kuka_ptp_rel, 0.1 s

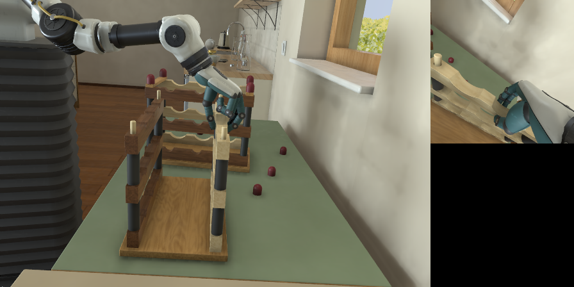R joints 41 42 51 38 -62 -11, 541 -620 241, 0 0 -100, 96 -26 0, 20, tips 15 28 124, 24 63 125, 6 63 125, -9 38 59, -21 41 53. Torso joints 441. Base. Camera 312 -1361 455, 27 91 -32, 96 -26 7

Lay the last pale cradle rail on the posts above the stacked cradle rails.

GRIP(24.1)
SET_thumb({thumb_x 0.0, thumb_y -2.4, thumb_z 0.1})
SET_index({index_x 0.1, index_y 2.2, index_z 0.0})
SET_middle({middle_x 0.1, middle_y 2.1, middle_z 0.1})
